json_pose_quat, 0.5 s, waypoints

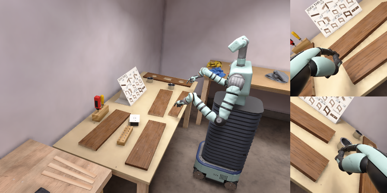R 456 -347 833, 5 24 -97, 100 0 5, 0, tips 28 66 79, 25 93 102, 4 34 53. L 451 217 828, 4 -23 -97, -100 1 -4, 0, tips 27 -66 79, 24 -92 102, 5 -33 54. Base. Camera 156 1811 1787, 33 -82 -47, -92 -39 4
{"right": {"position": [0.456, -0.347, 0.833], "rotation": [0.066, -0.702, -0.702, -0.101], "gripper": 0.000, "thumb": [0.028, 0.066, 0.079], "index": [0.025, 0.093, 0.102], "middle": [0.004, 0.034, 0.053]}, "left": {"position": [0.451, 0.217, 0.828], "rotation": [0.065, 0.696, -0.709, 0.096], "gripper": 0.000, "thumb": [0.027, -0.066, 0.079], "index": [0.024, -0.092, 0.102], "middle": [0.005, -0.033, 0.054]}, "base": [0.000, 0.000, 0.000]}

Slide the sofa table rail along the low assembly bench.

{"right": {"position": [0.447, -0.366, 0.776], "rotation": [0.085, -0.699, -0.697, -0.132], "thumb": [0.027, 0.066, 0.080], "index": [0.025, 0.092, 0.102], "middle": [0.004, 0.034, 0.054]}, "left": {"position": [0.455, 0.256, 0.776], "rotation": [0.085, 0.689, -0.707, 0.134], "index": [0.025, -0.092, 0.102]}}
